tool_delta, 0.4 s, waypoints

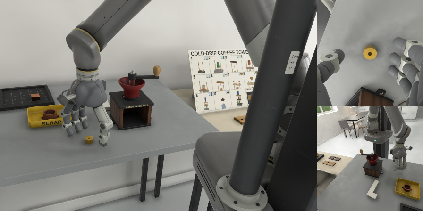R -171 452 725, 0 100 0, -82 0 58, 83, tips 0 -60 176, 30 48 178, 0 46 178, -30 49 178. Camera 491, 4 43 90, 100 -9 0

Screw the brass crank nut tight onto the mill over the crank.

R500501514500500500466t500517500i500481500m500481500r500481500
